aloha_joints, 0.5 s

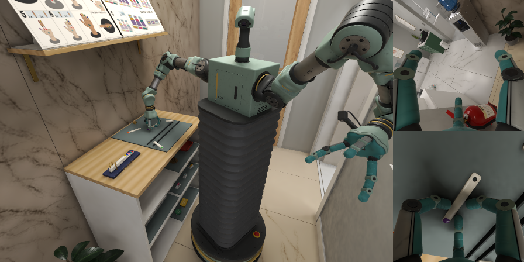R joints 38 94 -89 96 -104 45 63, 219 -605 8, 0 0 -100, -31 95 0, 31, tips 0 -24 133, 20 12 133, -20 12 133. L joints 146 36 86 130 35 131 33, 249 523 392, 90 -12 -41, -26 -92 -30, 142, tips 0 82 147, 71 -41 147, -71 -41 147. Torso joints 499. Base. Camera 761 600 732, -53 -68 -51, -78 63 -1
[2.553, 0.622, 1.496, 2.264, 0.606, 2.289, 0.578, 1.00, 0.000, 0.082, 0.147, 0.071, -0.041, 0.147, -0.071, -0.041, 0.147, 0.668, 1.645, -1.561, 1.673, -1.808, 0.787, 1.091, 0.22, 0.000, -0.024, 0.133, 0.020, 0.012, 0.133, -0.020, 0.012, 0.133, 0.499, 0.000, 0.000, 0.000]

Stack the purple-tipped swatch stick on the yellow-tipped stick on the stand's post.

[2.553, 0.621, 1.496, 2.265, 0.606, 2.289, 0.578, 1.00, 0.000, 0.082, 0.147, 0.071, -0.041, 0.147, -0.071, -0.041, 0.147, 0.667, 1.643, -1.561, 1.671, -1.806, 0.786, 1.090, 0.13, 0.000, -0.021, 0.133, 0.015, 0.009, 0.132, -0.014, 0.007, 0.133, 0.499, 0.000, 0.000, 0.000]
